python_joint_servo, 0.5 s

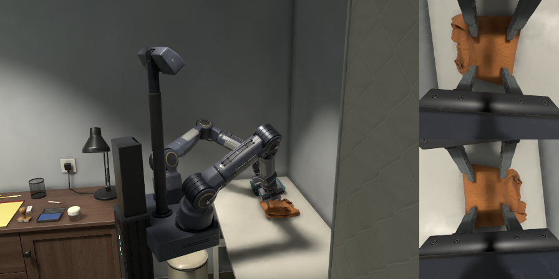R joints -4 57 11 100 -102 10 29, 557 -4 838, 43 36 -83, 89 -32 32, 50. L joints 22 68 48 87 -77 48 -58, 582 68 841, 24 -26 -93, -89 33 -32, 50. Torso joints 532. Base. Camera -498 -1456 1702, 42 86 -29, 90 -44 -3
right.servo_j([-0.073, 0.989, 0.192, 1.741, -1.783, 0.167, 0.501])
right.gripper.move(0.050)
left.servo_j([0.391, 1.182, 0.845, 1.514, -1.342, 0.840, -1.004])
left.gripper.move(0.050)
torso.move(0.532)
base.move(0.000, 0.000, 0.000)

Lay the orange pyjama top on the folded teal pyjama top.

right.servo_j([0.138, 1.081, 0.429, 1.824, -2.186, 0.298, 0.755])
left.servo_j([0.385, 1.161, 0.777, 1.625, -1.429, 0.811, -0.862])
